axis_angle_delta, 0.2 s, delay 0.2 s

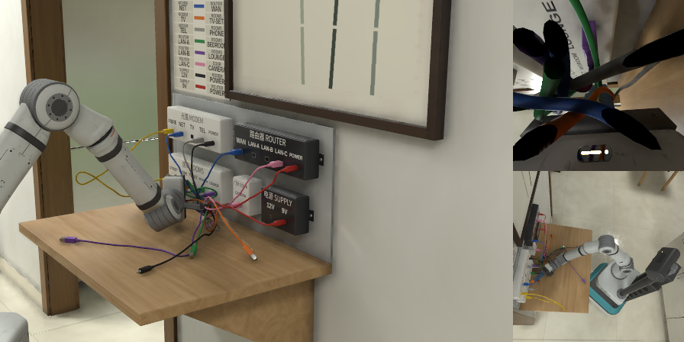R 454 556 73, 6 100 0, 1 0 -100, 10. Base. Camera 754 -1305 564, -6 97 -23, 100 6 0

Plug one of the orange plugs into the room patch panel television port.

position: 0.7 0.6 0.0; rotation: 0.73 0.38 0.57 0.1; gripper: 0.0
base: 0.0 0.0 0.0
